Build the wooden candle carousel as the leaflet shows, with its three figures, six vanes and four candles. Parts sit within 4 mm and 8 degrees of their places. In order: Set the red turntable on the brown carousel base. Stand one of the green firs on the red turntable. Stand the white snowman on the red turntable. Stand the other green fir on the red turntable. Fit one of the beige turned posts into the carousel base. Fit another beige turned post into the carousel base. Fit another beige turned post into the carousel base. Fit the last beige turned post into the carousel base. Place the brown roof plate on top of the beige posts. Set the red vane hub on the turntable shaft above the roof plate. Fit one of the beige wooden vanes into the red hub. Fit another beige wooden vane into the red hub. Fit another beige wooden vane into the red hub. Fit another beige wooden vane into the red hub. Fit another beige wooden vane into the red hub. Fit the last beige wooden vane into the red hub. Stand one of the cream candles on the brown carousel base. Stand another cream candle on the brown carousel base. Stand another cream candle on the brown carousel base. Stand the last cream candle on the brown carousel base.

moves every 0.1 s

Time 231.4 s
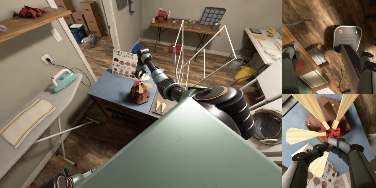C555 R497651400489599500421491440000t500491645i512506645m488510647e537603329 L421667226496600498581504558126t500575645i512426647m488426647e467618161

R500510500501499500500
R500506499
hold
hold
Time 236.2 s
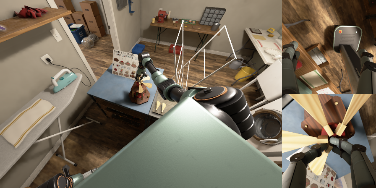C555 R497660401486599499423488438008t500487645i512510646m488514647e537603328 L421667226496600498581504558126t500575645i512426647m488426647e467618161

R500498498t500499500i500503500
R500492498
R500484499
R502475498
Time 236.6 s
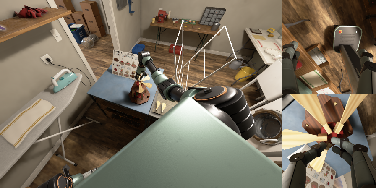C555 R497656401486599499423488438010t500486645i512513646m488514647e538603328 L421667226496600498581504558126t500575645i512426647m488426647e467618161

R504471495500501500500
R512480486499505498500i500501501
R521493476498507497500t500498500i500502501m500501500
R529504466497509496500
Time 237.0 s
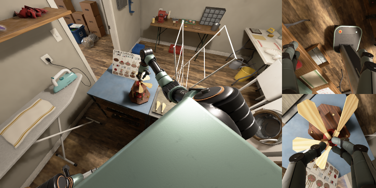C555 R504650393489599498418490444012t500485645i512514647m488514647e545606326 L422667226497600498581504558126t500575645i512426647m488426647e468618161

R535509460497510495500
R536514460497509495500i500501500
R535518460497509495500
R533524462497509495500
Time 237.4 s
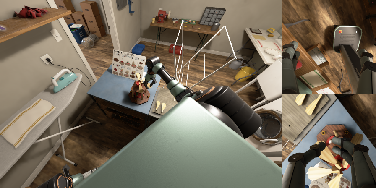C555 R519657376496600496410495457014t500484645i512515647m488515647e563612316 L421667226496600498581504558126t500575645i512426647m488426647e467618162

R531529465498508496500
R530534467499507498500
R528535469499507499500
R529537469499507499500
